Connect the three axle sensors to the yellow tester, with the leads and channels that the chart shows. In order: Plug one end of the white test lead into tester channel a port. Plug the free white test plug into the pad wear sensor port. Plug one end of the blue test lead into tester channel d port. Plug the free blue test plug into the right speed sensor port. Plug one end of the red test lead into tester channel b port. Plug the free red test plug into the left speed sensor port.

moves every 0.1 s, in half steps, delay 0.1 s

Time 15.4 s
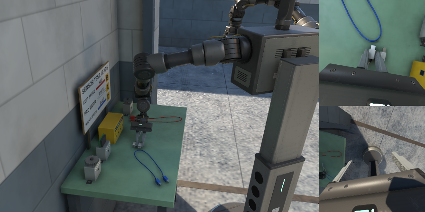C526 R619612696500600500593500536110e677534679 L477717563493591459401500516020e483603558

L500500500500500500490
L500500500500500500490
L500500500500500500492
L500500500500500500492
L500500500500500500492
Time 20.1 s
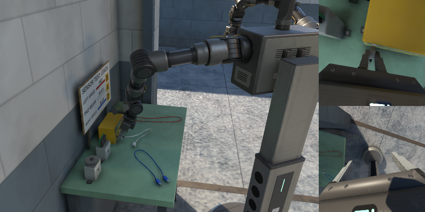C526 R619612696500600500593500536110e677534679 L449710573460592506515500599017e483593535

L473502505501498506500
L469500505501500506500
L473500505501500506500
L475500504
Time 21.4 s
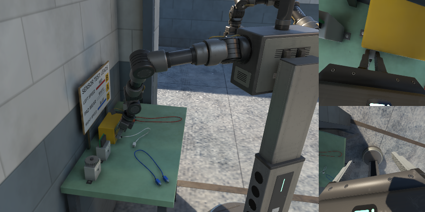C526 R619612696500600500593500536110e677534679 L447710574460591506514500599017e482593535

L502498499500500500500
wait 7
L502498499500500500510
L502498499500500500509
hold
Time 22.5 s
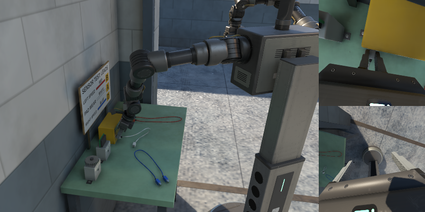C526 R619612696500600500593500536110e677534679 L447710574460591506514500599022e482593535

hold
hold
L505496502
L515486499501498497500
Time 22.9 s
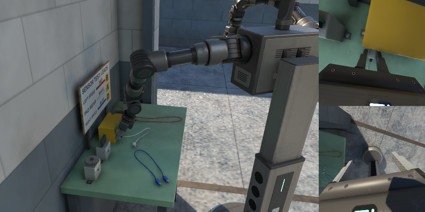C526 R619612696500600500593500536110e677534679 L447709573460591506514500599026e483593535

L526472498504492498500
L534458496506480499500
L538454496510468502500
L540458495514454502495
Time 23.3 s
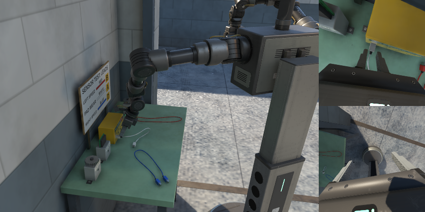C526 R619612696500600500593500536110e677534679 L453703573460591505505496600026e483590531

L541468497519444502500
L541478497520440503500
L539488498520438508500
L538496496519436511500
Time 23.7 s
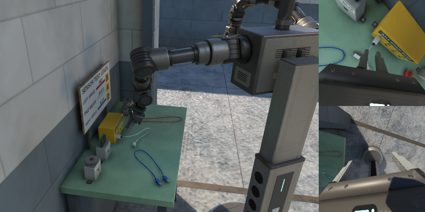C526 R619612696500600500593500536110e677534679 L461697572457590501467484593021e483588528

L538500496517436511500
L536504495515436512500
L535510493514436515500e492530576
L532514493513436516500
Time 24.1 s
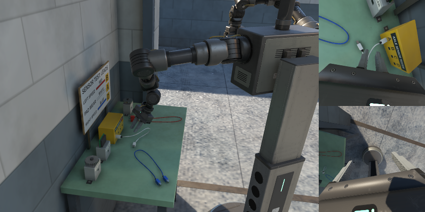C526 R619612696500600500593500536110e677534679 L469697571451587490432469567021e482592536

L528518493510436520500
L526524489507436519500e508546599
L523530488506444517500e511534596
L516534487503454514500e513528583
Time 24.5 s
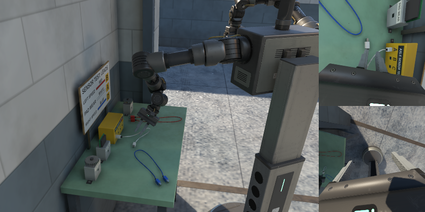C526 R619612696500600500593500536110e677534679 L475701569448582474416456531021e482600554

L510530488501468511500e514526558
L506522490501482506500e510520529
L503514492
L500510496500496500500
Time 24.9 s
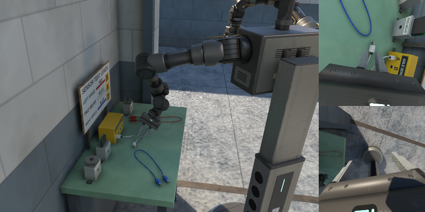C526 R619612697500600500593500536110e677534679 L477707567449578465415450513021e485605566

L499504498500498500500
hold
L503500501
hold
